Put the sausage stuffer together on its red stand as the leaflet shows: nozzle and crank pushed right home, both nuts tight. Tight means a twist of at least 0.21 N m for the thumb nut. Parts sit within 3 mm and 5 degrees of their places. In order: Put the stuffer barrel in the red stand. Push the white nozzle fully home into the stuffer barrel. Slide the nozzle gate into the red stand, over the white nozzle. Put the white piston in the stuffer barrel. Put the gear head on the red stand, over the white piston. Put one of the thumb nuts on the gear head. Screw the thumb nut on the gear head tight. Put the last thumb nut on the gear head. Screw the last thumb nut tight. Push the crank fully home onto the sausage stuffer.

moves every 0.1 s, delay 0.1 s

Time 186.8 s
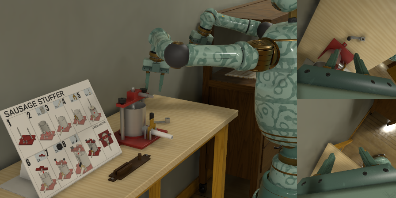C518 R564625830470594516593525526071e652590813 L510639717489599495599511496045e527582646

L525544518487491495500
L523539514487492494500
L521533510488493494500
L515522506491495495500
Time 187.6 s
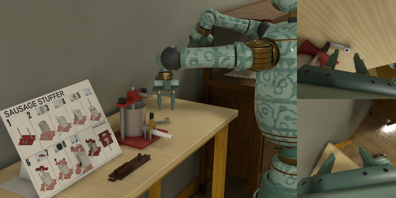C518 R564625830470594516593525526071e652590813 L524662725503594467599501512045e525592674

hold
L501502498
L502506496499500499500
L502512494499501499500
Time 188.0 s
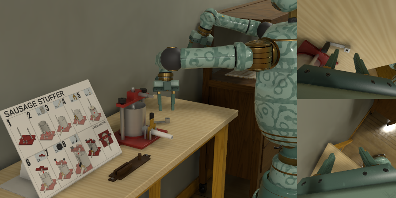C518 R564625830470594516593525526071e652590813 L524663725503594467599501512045e525592673

L503516492
L502517492
L502515494
L501510496
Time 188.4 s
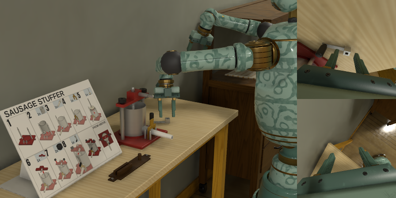C518 R564625830470594516593525526071e652590813 L524670721503594466599501511045e525595672

L501506497
hold
hold
L500499500500500500460
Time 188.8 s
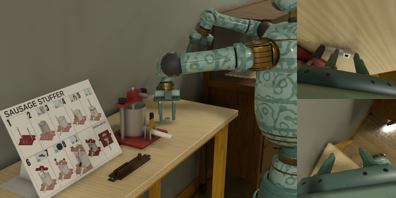C518 R564625830470594516593525526071e652590813 L525673720503594466599501511045e525597671

L500500500500500500460
L500500500500500500460
hold
L501499500
L501494500
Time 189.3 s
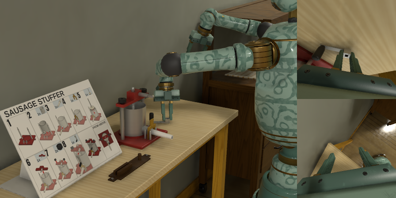C518 R564625830470594516593525526071e652590813 L524673721503594466599500511019e525597671

L500487499
L500478499
L501473500
L501476500
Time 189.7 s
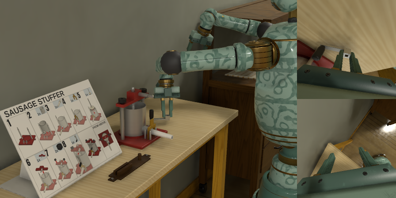C518 R564625830470594516593525526071e652590813 L524667720503594466599500511019e525594670

L500484500
L500492500
hold
L501499499
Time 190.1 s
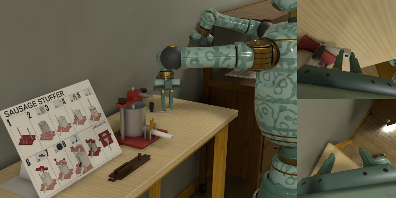C518 R564625830470594516593525526071e652590813 L525660721503594466599500511019e524590670

hold
hold
L500497498502497501500
L500494495504494502500
L500491490508489503500
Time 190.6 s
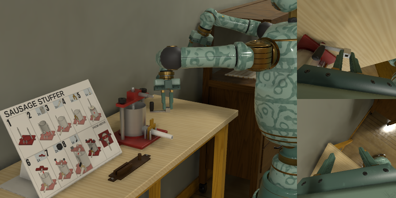C518 R564625830470594516593525526071e652590813 L525660720503594467599501513019e524590669

L500489487511484504500
L500488483514479505500
L500487481516476506500
L501489480517474505500
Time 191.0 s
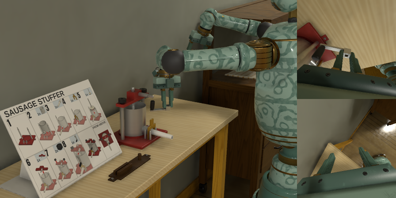C518 R564625830470594516593526526071e652590813 L524655715504599484593502536019e525591653

L501491480517473504500
L500493480517473504500
L499494480517474504500
L499494481517474503500
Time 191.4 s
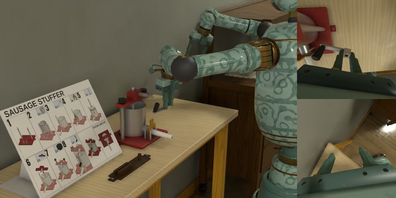C518 R564625830470594516593526526071e652590813 L524651706498599511571494570019e533591629

L499495481518474502500
L498495480519474502500e537491458
L497495481520476503500
L497495481521476503500
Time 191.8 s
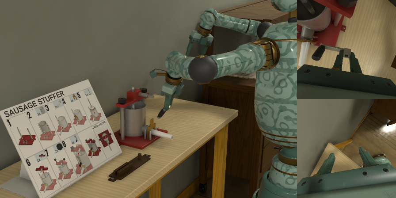C518 R564625830470594516593526526071e652590813 L523649698485593534540474588019e547586610

L496495481521477502500
L495494481523478502500e547504472
L495492481525479503500
L495490482526481503500
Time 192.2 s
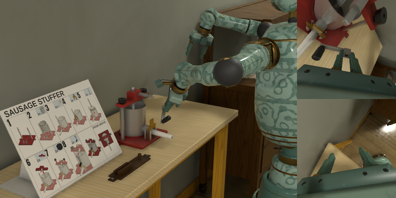C518 R564625830470594516593526526071e652590813 L521648691469580552513449585019e566585596

L495489482527483503500
L494487483527486504500
L493485484528488504500
L493483485528491505500
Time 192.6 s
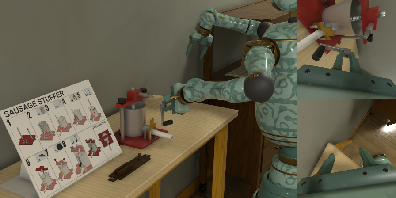C518 R564625830470594516593525526071e652590813 L519643683450553569495419559019e588596588

L493481485528494505500
L494481487524497505500
L495483490520499505500e498498500
L497487494514500505500e499505501
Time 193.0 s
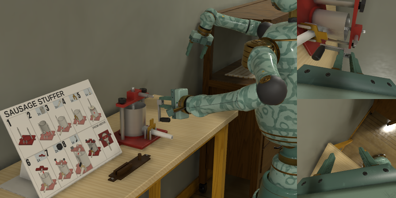C518 R564625830470594516593526526071e652590813 L515635676439516578495401515019e595596587

L498491496508500503500
L499495498504500501500
hold
hold
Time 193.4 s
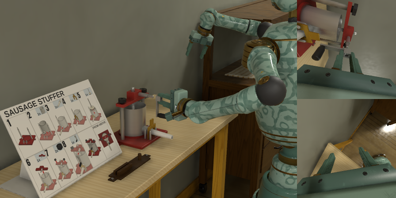C518 R564625830470594516593525526071e652590813 L514631674438502579498400501019e595597587

hold
L501499502501501501500
L500500503
L498500503
L497500503
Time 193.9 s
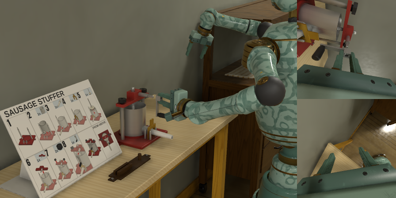C518 R564625830470594516593525526071e652590813 L514631675439500579499400499019e594598588

L496499503
L496499503
L496499503
L496500503
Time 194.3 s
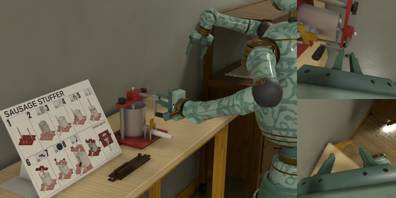C518 R564625830470594516593525526071e652590813 L512631676439500579499400499019e592599588

L495500502
L495499502
L496499503
L496499503
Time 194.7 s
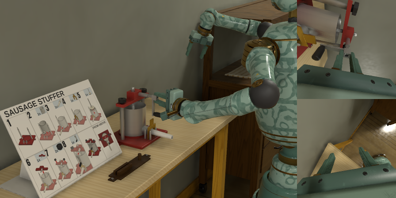C518 R564625830470594516593525526071e652590813 L510631678439500579499400499019e590600589

L496499502
L496499502
L496499503
L496499503
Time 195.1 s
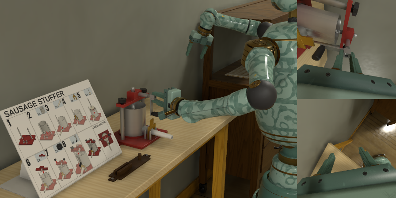C518 R564625830470594516593525526071e652590813 L508631679439500579499400499019e588601589

L496499503
L496499502
L496499502
L496499503
